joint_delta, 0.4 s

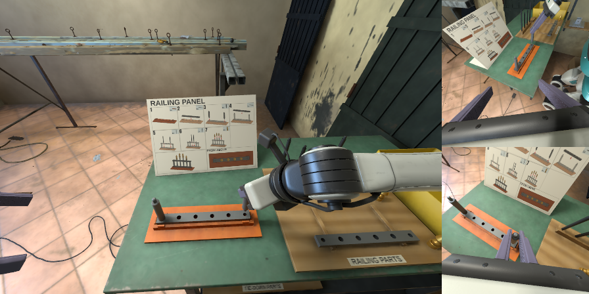R joints 89 43 -90 134 -124 75 -111, 437 -74 149, 52 26 -82, 44 -90 0, 19. L joints 99 123 -85 130 126 -71 -47, 303 351 231, 42 -56 -71, -80 -61 0, 128. Torso joints 345. Base. Camera 156 -1 525, 78 -1 -63, -1 -100 0

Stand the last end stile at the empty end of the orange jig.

R486502489499478493503481 L500501499500500500499500 B500500500
